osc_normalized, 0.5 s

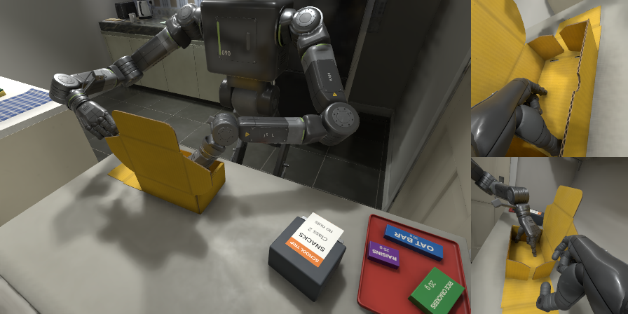R 479 -184 140, -24 47 -85, 42 84 34, 28, tips 16 17 107, 16 76 108, 6 44 74, -10 40 66, -21 39 60. L 462 53 13, 0 -1 -100, -68 74 -1, 72, tips 15 14 122, 15 -104 124, 6 -43 74, -10 -40 66, -21 -39 60. Base. Camera 860 433 537, -68 -39 -62, -48 88 -3

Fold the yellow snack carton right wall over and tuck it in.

[0.000, -0.156, 0.031, -0.281, -0.334, 0.340, 0.42, 0.000, 0.000, 0.000, 0.000, 0.000, 0.000, 0.000, 0.000, 0.000, 0.000, 0.000, 0.000, 0.000, 0.000, 0.000, -0.005, 0.002, -0.025, 0.000, 0.000, 0.000, -0.47, 0.006, -0.005, 0.000, 0.005, -0.008, -0.006, 0.000, 0.000, 0.000, 0.000, 0.000, 0.000, 0.000, 0.000, 0.000, 0.000, 0.000, 0.000]
